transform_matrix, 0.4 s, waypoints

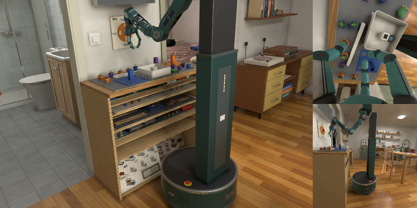R 542 83 1032, -11 -15 -98, -97 23 7, 46, tips 0 -58 153, 15 9 153, -15 9 153. Base. Camera -976 1150 1307, 72 -59 -37, -65 -76 -4
matrix: -0.210 -0.972 -0.110 0.542 -0.962 0.225 -0.155 0.083 0.175 0.073 -0.982 1.032; gripper: 0.046; thumb: 0.000 -0.058 0.153; index: 0.015 0.009 0.153; middle: -0.015 0.009 0.153
base: 0.000 0.000 0.000

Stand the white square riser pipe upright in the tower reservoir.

matrix: -0.116 -0.993 -0.030 0.563 -0.993 0.116 0.000 0.155 0.004 0.030 -1.000 1.065; index: 0.015 0.009 0.152; middle: -0.016 0.009 0.152
